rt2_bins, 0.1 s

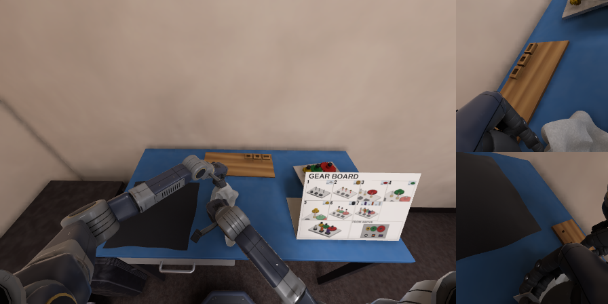R 396 51 946, 0 0 -100, 89 46 0, 0, tips 17 39 122, 24 55 125, 7 54 124, -10 43 56, -22 42 51. L 570 34 947, 0 0 -100, -79 61 0, 0, tips 14 -29 123, 18 -42 122, 6 -45 63, -10 -43 56, -22 -42 51. Base. Head 0 46. Camera 114 1 1617, 70 0 -72, 0 -100 0

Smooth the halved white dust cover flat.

0 128 128 128 128 128 128 255 128 128 128 128 128 128 128 128 128 128 128 128 128 128 128 128 127 128 128 128 128 254 128 128 128 128 128 128 128 128 128 128 128 128 128 128 128 128 128 128 128 128
